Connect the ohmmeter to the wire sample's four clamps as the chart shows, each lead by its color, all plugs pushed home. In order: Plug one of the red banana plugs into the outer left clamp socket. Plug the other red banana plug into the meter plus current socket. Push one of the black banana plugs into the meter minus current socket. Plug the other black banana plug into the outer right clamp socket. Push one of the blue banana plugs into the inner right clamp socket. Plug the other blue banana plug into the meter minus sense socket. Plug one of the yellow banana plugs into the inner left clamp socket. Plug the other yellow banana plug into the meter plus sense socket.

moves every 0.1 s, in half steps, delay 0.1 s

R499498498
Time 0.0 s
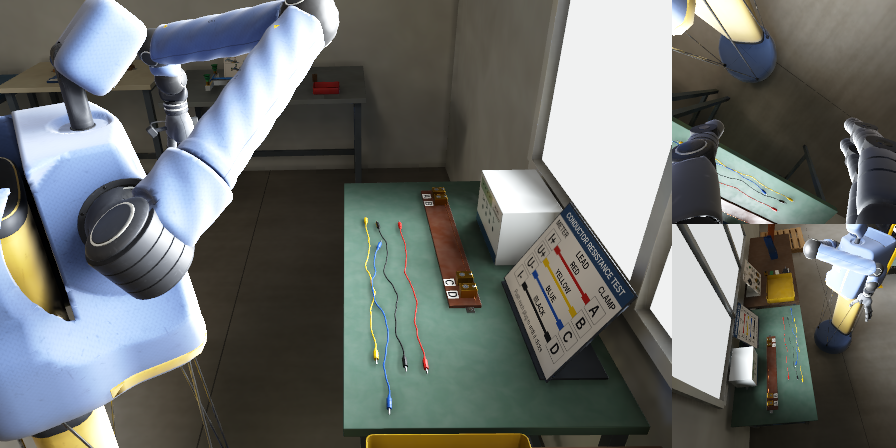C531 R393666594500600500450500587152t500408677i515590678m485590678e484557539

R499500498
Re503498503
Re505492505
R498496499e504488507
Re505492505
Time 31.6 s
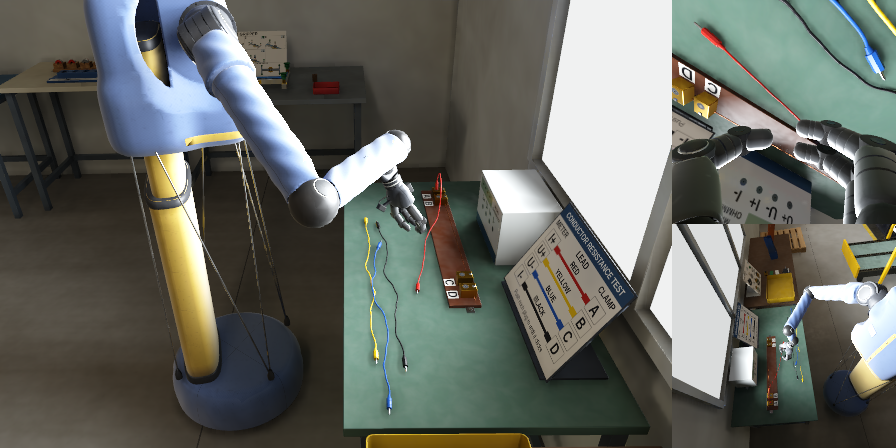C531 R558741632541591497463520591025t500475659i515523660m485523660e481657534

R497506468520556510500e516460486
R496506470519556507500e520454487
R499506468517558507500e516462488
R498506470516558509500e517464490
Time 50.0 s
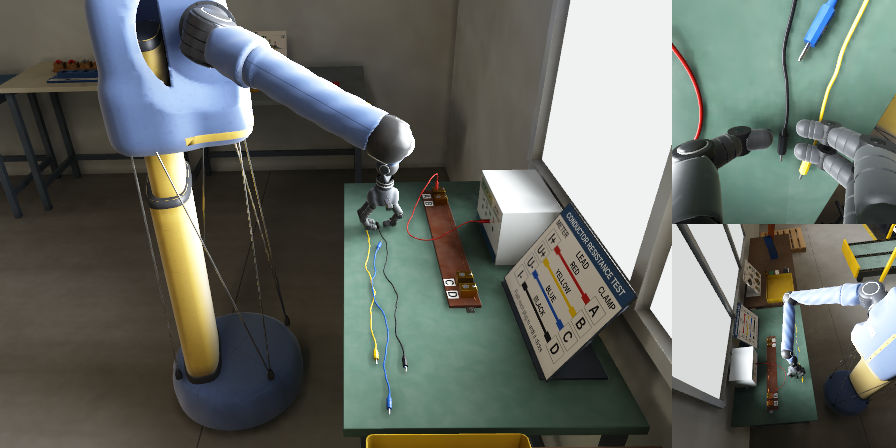C531 R532765677492599513401494485025t500476658i515523660m485524660e527634569

R496504507
R496504507
R498502506
R498502506
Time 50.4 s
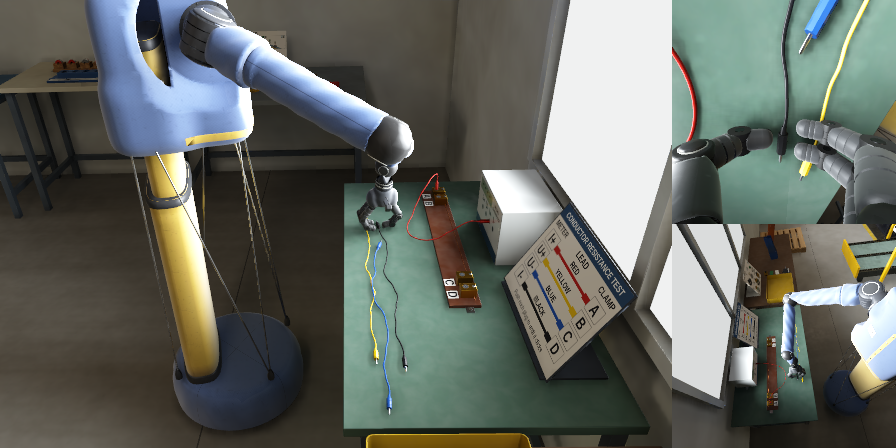C531 R531766678492599513401494485025t500476658i515523660m485524660e527635571

R496502505
R496504507
R498498501
R498496499t500499501i500501501
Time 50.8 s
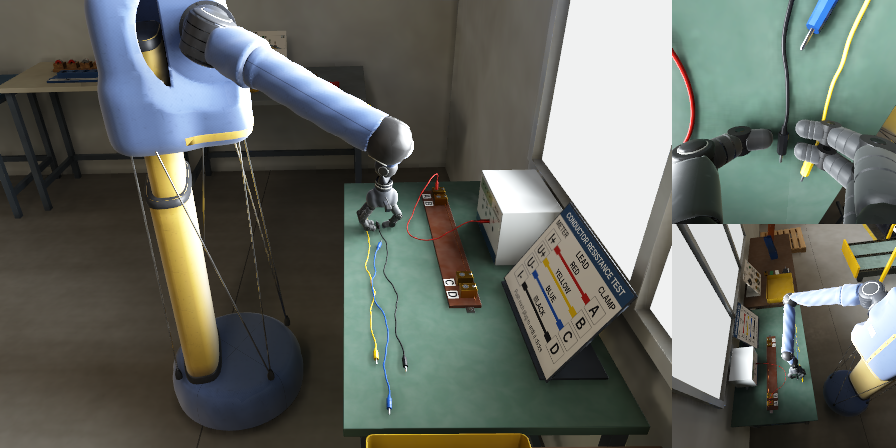C531 R531767679492599513401494485024t500476658i515523659m485524660e527636571

hold
Ri500501501
hold
Ri500502501
Rt500505500i500496501m500495500
R498496499i500495500
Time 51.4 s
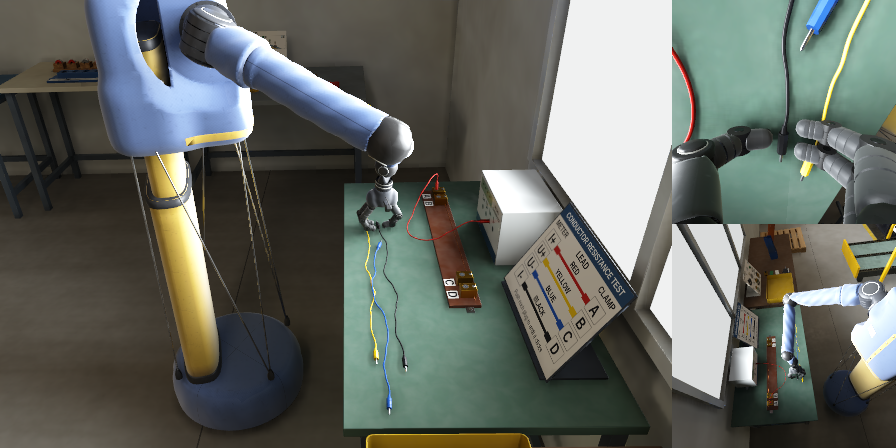C531 R531767679492599513401494485025t500475659i515523660m485524660e527636571

Rm500495500
Rt500503500i500495500m500495500
Rt500503500i500495500m500495500
Rt500503500i500495500m500495500
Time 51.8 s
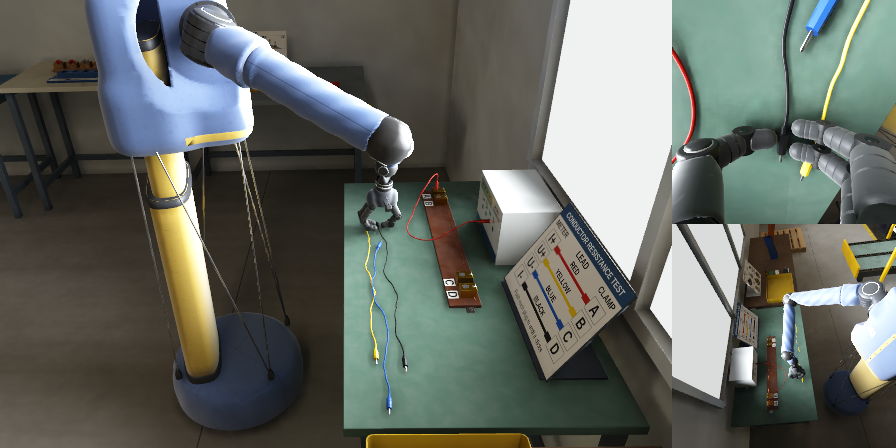C531 R531767679492599513401494485014t500481659i515517660m485517660e527636571

Rt500503500i500495500m500495500
Rt500504500i500495500m500495500
Rt500504500i500495500m500495500
Rt500499500i500495500m500500499
